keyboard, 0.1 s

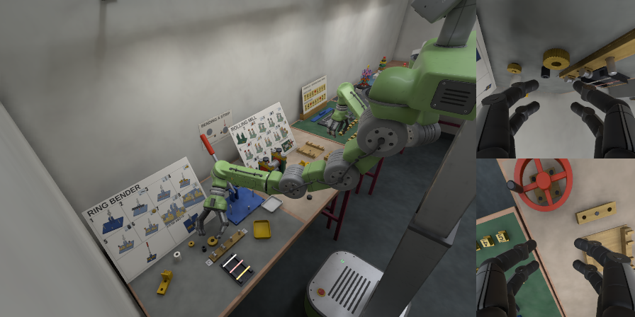R 531 733 1239, -1 100 0, -88 -1 -48, 54, tips 18 -35 147, 18 35 147, -18 35 146, -18 -34 147. L -164 774 595, -21 62 -76, 97 0 -26, 49, tips 19 33 147, 18 -32 146, -18 -32 146, -18 32 146. Base. Camera 841, -4 58 82, 100 7 0

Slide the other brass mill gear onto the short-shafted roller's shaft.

L> f7
